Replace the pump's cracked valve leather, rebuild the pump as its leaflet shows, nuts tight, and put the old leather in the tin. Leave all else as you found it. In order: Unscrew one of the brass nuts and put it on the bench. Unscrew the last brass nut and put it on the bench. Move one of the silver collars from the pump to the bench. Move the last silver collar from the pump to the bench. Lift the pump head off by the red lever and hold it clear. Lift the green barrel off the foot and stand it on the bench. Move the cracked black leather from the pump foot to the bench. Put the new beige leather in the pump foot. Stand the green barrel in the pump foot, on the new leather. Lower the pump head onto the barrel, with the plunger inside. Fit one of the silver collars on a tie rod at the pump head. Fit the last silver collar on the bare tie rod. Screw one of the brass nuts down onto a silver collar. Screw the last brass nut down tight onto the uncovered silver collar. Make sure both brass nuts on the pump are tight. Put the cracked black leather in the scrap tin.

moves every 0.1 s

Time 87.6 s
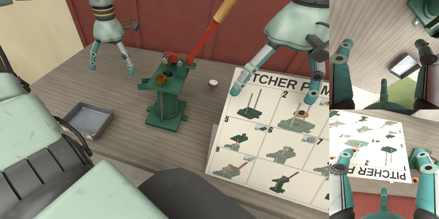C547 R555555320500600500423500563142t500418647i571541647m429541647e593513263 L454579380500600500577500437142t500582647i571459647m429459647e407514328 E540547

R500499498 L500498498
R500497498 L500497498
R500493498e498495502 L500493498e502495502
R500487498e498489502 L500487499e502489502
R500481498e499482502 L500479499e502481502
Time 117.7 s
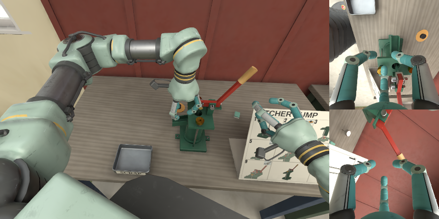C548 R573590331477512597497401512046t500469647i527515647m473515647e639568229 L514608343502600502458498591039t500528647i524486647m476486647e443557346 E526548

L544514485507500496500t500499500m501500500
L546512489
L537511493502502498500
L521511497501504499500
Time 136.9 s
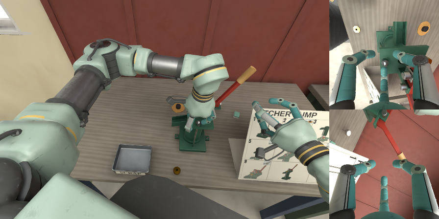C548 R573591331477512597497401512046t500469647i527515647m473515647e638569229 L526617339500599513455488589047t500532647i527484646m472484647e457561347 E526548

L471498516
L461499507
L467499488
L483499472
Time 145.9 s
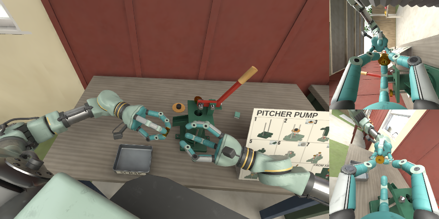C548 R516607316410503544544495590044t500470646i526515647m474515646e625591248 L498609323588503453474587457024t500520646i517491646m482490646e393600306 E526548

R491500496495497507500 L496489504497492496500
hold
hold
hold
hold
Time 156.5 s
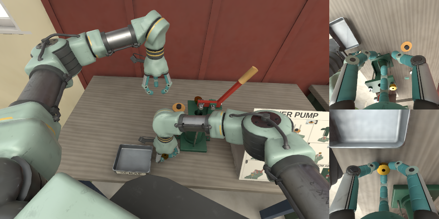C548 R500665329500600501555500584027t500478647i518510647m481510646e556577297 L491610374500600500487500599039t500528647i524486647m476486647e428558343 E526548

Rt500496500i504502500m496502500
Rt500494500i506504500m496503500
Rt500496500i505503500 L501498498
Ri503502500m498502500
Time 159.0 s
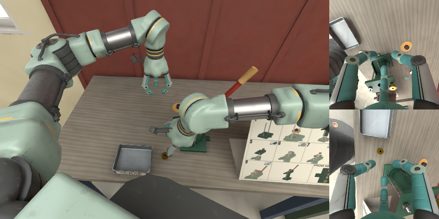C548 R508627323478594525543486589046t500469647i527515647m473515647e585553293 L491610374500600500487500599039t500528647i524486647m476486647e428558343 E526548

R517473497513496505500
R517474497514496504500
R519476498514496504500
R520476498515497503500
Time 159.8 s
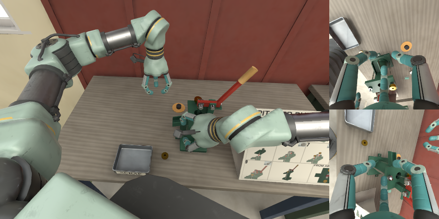C548 R521611324469578554538458583046t500469647i527516647m473516647e606552282 L491610374500600500487500599039t500528647i524486647m476486647e428558343 E526548

R525481500518497499500
R526482501518497499500
R527483501518498498500
R528484502518498497500 L502499498
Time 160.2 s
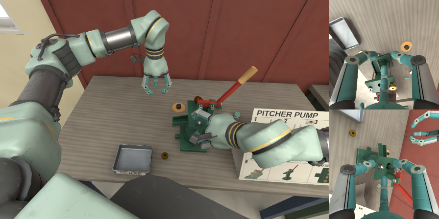C548 R529605326468565568535441573046t500469647i527516647m473516647e615556273 L491610374500600500487500599039t500528647i524486647m476486647e428558343 E526548

R528485502519498495500 L512500496498500498500
R529485502519498495500 L526501494495500497500
R530486502519499494500 L542503492492500494500
R531487502518499494500 L553504491490500494500
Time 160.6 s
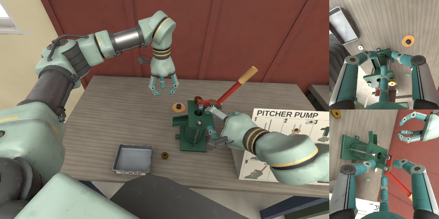C548 R539600328470551581529425559046t500469647i527516647m473516647e624561264 L500611373504600494487507599039t500528647i524486647m476486647e433560344 E526548

R531488503517499492500 L559505489491500494500
R531489503517499492500 L561504488493500495500
R531490503517499491500 L562503487
R531491502516499491500 L559502487498501498500t500499500
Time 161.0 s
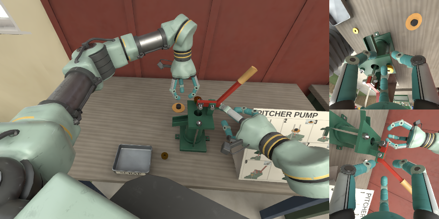C548 R548597329472539588522413545046t500469647i527516647m473516647e630565253 L518612370509599486487515598039t500528647i524486647m476486647e449563346 E526548

R531491503515499491500e514505469 L549503489500505499500
R531491503514499491500e513502470 L535504492501509498500
R530492503514499491500e512501471 L519507496502514498500
R529493503513499491500 L507507498502516497500
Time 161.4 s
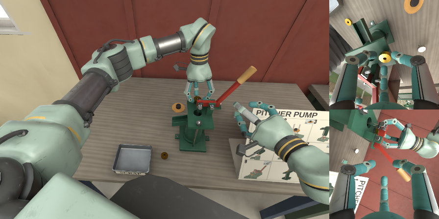C548 R559593331475526593512405529046t500469647i527516647m473516647e634567242 L532614367509598485496515599039t500527647i524486647m476486647e462563346 E526548

R528494503512499491500 L500507500502515497500
R529494503511500491500 L498505500502511497500t500495500i496502500m504502500
R528494502510500491500 L498504500501507499500t500494500i495503500m505503500
R527495502508500492500 L499503499t500494500m505503500
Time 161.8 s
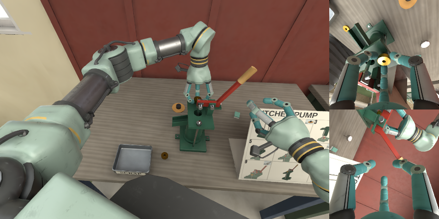C548 R571591333476514596500401515046t500469647i527516647m473516647e637568233 L532617367510598486512513598030t500523647i520488647m480488647e463564346 E526548

R518497501505499495500 L500501499500501500500t500495500i495503500m505503500
R509497500 Lt500496498i496503498m505503498
Lt500490495i487507493m512507493
Lt500483491i478512487m520512487
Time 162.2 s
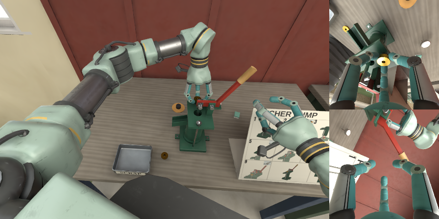C548 R574591333476512596497401512046t500469647i527516647m473516647e638568229 L532617368510598485512513598024t500520646i518490646m483490646e463564346 E526548

L498499499t500480490i475514484m523513485
Lt500486494i482510490m517509491
Lt500485492i480512488m518510489
Lt500483491i477513486m521511487
Lt500481490i475514484m523513485
R498498500 L497498499
R497498500 L496497499
Lm523512485
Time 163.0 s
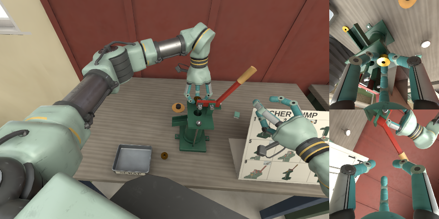C548 R574591333476512596497401512046t500469647i527516647m473516647e638568229 L532617367510598486512513598022t500519646i517490646m484491645e462564346 E526548

R497498500
hold
hold
hold
L496498499499495501500
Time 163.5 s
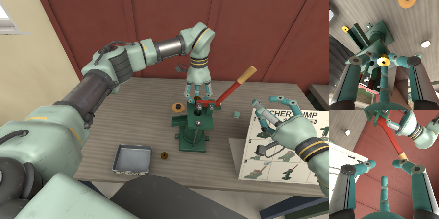C548 R574591333476512596497401512046t500469647i527516647m473516647e638568229 L532617367510598486513513598022t500519646i517490646m484491645e462564345 E526548

L497498499499491501500
L497497499499487502500
L497497499499487502500
L496497499499489502500
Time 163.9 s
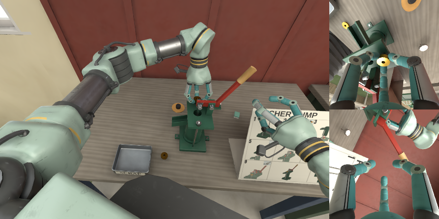C548 R574591333476512596497401512046t500469647i527516647m473516647e638568229 L532617367509599486503514599022t500519646i518491646m484490645e462564345 E526548

L496498499499491501500
L496498499499493500500
L497498499499494500500i473511484m522516485
L497497499499495501500
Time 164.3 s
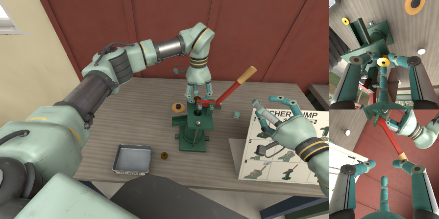C548 R574591333476512596497401512046t500469647i527516647m473516647e638568229 L532617367510599486493515599022t500519645i518492646m485488646e462565345 E526548

L498497499499495501500
L498497499499495501500
L498498499499494500500i474509485m523518484
L498498499499494500500
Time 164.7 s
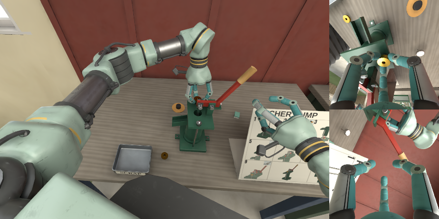C548 R574591333476512596497401512046t500469647i527516647m473516647e638568230 L532617367510598485487516598022t500518645i517493645m484488646e462565345 E526548

L498497499500494501500
L498497499500495501500i473507485m522520484
L498497499500495501500
L498498499499495500500
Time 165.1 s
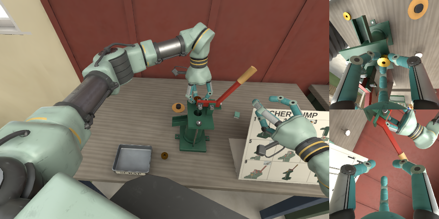C548 R574591333476512596497401512046t500469647i527516647m473516647e638568230 L532617368510599486481516597022t500518645i517493645m484488646e462565345 E526548

L498498499499495501500i473505484m521521483
L499498499499495501500
L499497499499494501500i472504485m520522484
L499497499499494500500
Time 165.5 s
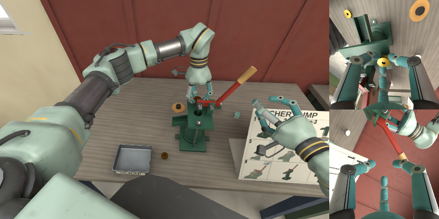C548 R574591333476512596497401512046t500469647i527516647m473516647e638568230 L532617368509599486475516596022t500518645i517494645m484487646e463566345 E526548

L499497499499494500500
L499498499500494501500t500483491i471502484m519524483
L499498499500494501500
L499497499500494501500
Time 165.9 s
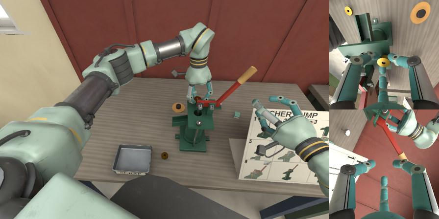C548 R574591333476512596497401512046t500469647i527516647m473516647e638568230 L532617367510599486470516594022t500518645i517494645m484487646e463566345 E526548

L499497499499495501500i470501484m519526483e505505498
L499498499499494501500
L499498499499494501500t501483492i470500484m518527483
L499498499499494501500
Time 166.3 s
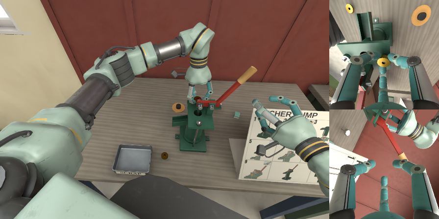C548 R574591333476512596497401512046t500469647i527516647m473516647e638568230 L532617367510599486464517592021t500518645i517493645m484487646e463568345 E526548

L499497499499494501500t501483492i470499484
L499498500499494501500
L500498500499494501500
L500498500500495500500i474504485m523522482
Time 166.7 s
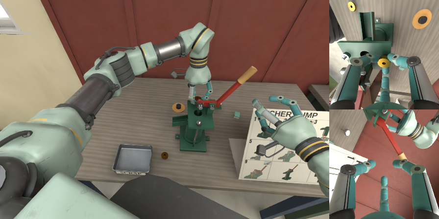C548 R574591333476512596497401512046t500469647i527516647m473516647e638568230 L532617368509598485458517589023t500517645i511486645m477495646e463568345 E526548

L502497500500495500500t500484492i478508486m527516483
L503497500500495500500t500485492i481512487m530511483
L503497500500495500500i483513488m531509483
R500499499501500500500 L503497500500497500500i483514488m532508483
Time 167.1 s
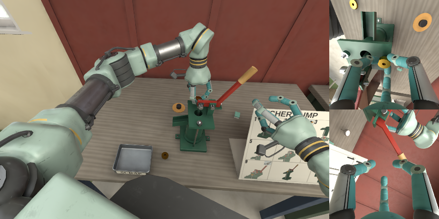C548 R574591334476512596497401512046t500469647i527516647m473516647e639568230 L532617368509598485453517586023t500517645i510485644m476497646e463568345 E526548

hold
Li482514487m532508483
hold
Lt499485492i480514486m532508482
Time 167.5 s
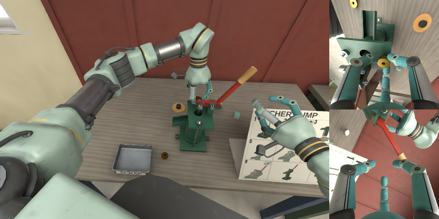C548 R574591334476511596497401511046t500469647i527516647m473516647e638568230 L532617368509598486451517586022t500517645i513487645m478494646e463568345 E526548

L500499499500500500500
hold
Lt499486492m532509481
Lt499486493i478514486
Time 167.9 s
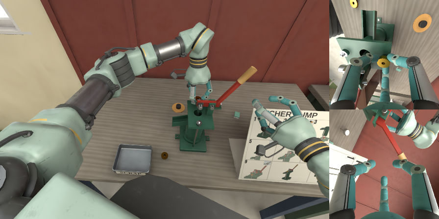C548 R574591333476511596497401511046t500469647i527516647m473516647e638568230 L532617368509599485451517585022t500517645i514488645m479493646e463568345 E526548

L499499499500500500500
Lt499486493i479514485m532508481
Lt499486493m533508481
Lt499486493i479514485m533507481
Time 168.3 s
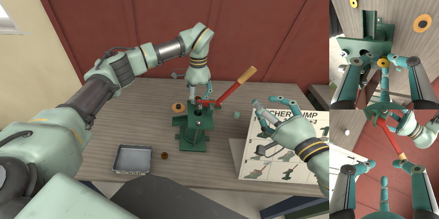C548 R574591333476511596497401511046t500469647i527516647m473516647e638568230 L531617368509599485451517585022t500517645i514488645m479492646e463568345 E526548

Lt499487494i479514487m531509482
L500498498502501501500t499494497i489507494m515505493
L501497498504502502500t500501500i499500500m500501500
L501498498506503503500t500502500i501499500m498500500
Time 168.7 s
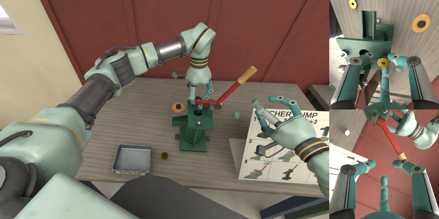C548 R574591333476511596497401511046t500469647i527516647m473516647e638568230 L532617368507599488452514586025t500519645i516488646m478492647e463568345 E526548

L500500498507503504500t500502500i502498500m498498500
L499502498508503505500t500503500i502498500m497498500
L498503498508503505500t500510500i508496500m494494500
L490502503506502504500t500511501i510496501
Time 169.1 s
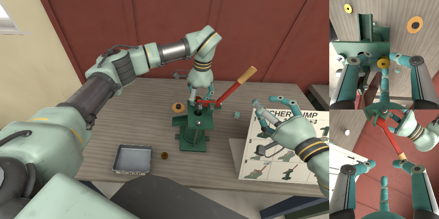C548 R574591333476511596497401511046t500469647i527516647m473516647e638568230 L532618368502600496454505589032t500523645i519486646m475489647e464566345 E526548

L479500512i508498501m497495500
L464499516t500504501i505499501
L453499513
L455499496
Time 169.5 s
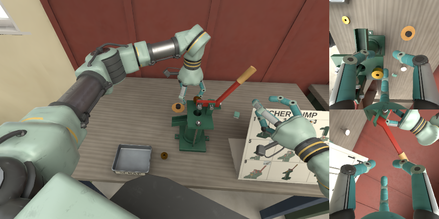C548 R574591333476511596497401511046t500469647i527516647m473516647e637568229 L520619372500600499454501589051t500531646i527484647m466484648e456566346 E526548

L469498475t500501500i501500500m510501498
L497498466m508499498
L526499473m506497499
L540498492m500499500
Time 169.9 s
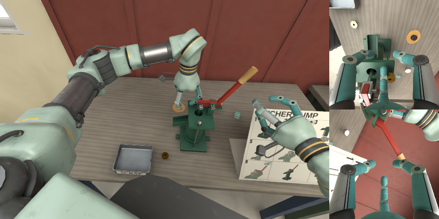C548 R574590333476511596497401511046t500469647i527516647m473516647e639568230 L521618364501600498455502589044t500532646i527484647m479485645e451567346 E526548

L539499508m497499501
L522500520m492500502
L502499526m492500502
L478498525m491505501
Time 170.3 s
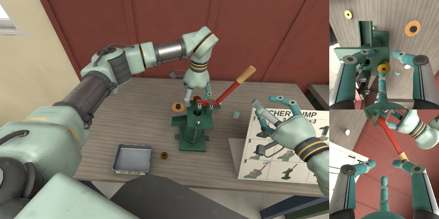C548 R574591334476511596497401511046t500469647i527516647m473516647e637568230 L527618369500600498455502589052t500532646i527484647m470476648e460566346 E526548

L458498518m496509500
L455497499m503510499
L467497476m510509498e466509499
L496497466m509505498
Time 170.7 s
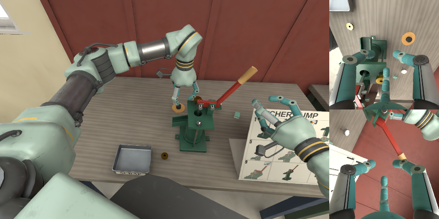C549 R574591333476512596497401511046t500469647i527516647m473516647e639568229 L516618368501600498454502589049t500532646i527484647m468488647e450565345 E526548

L525499473m508500498
L540499492m503500499
L541499509m499497500
L524501521m492495503
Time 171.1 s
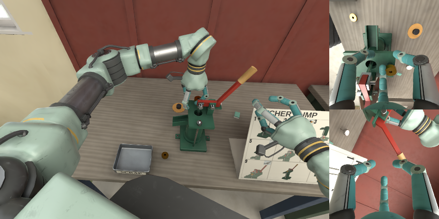C548 R574590334476511596497401511046t500469647i527516647m473516647e639568231 L526618365501600498455502589041t500532646i527484647m483486643e458567347 E526548

L503500528m488498503
L478499526m488500503
L458499519m492506501
L455499500m501510500
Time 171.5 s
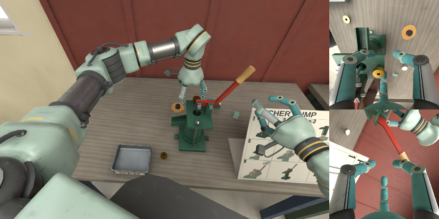C548 R573591334476511596497401511046t500469647i527516647m473516647e637568230 L522618371500600498455502589059t500532646i527484647m459474649e456565346 E526548

L466498477m511514498
L495497466m514509498
L524498472m511506498
L540500490m507501499
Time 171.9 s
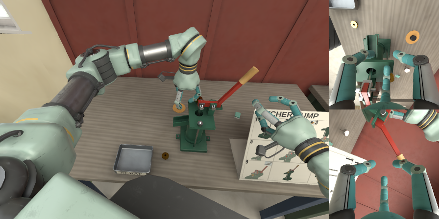C548 R574590333476511596497401511046t500469647i527516647m473516647e639568229 L519617364501600499454502589045t500532646i528484647m474494645e451567346 E526548

L541500507m501497500
L525502519m492492503
L506502527m481491507
L482502528m473494509
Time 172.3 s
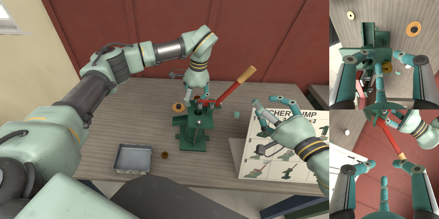C548 R574591334476511596497401511046t500469647i527516647m473516647e638568231 L527617369500600497456503590042t500532646i527484647m495477640e461565347 E526548

L462502523m468500508
L459502507m466508507e464505501
L469503487m471517505e468510499
L497503476m476517503
